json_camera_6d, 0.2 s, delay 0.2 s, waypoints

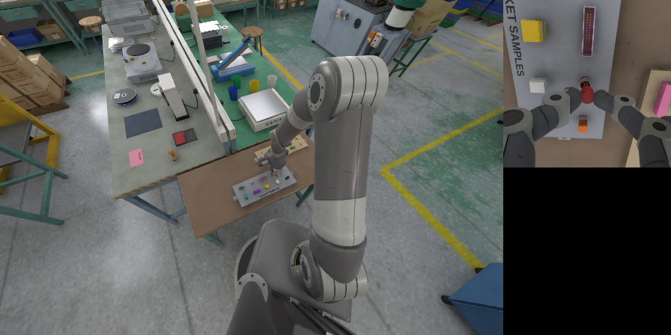R 119 16 929, 0 49 87, -43 -78 45, 11, tips 0 -18 175, 30 99 175, 0 16 177, -30 99 175. Base. Head 20 60. Camera 884, 0 -50 -87
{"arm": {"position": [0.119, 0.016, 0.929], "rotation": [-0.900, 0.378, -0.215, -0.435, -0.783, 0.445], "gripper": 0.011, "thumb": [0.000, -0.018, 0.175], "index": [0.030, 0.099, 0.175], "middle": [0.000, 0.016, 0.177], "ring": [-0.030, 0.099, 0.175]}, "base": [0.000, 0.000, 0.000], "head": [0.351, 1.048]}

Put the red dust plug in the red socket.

{"arm": {"position": [0.119, 0.020, 0.931], "rotation": [-0.904, 0.370, -0.213, -0.427, -0.784, 0.450], "gripper": 0.000, "thumb": [0.000, -0.012, 0.173], "index": [0.030, 0.099, 0.175], "middle": [0.000, 0.006, 0.174], "ring": [-0.030, 0.099, 0.175]}, "base": [0.000, 0.000, 0.001], "head": [0.345, 1.047]}
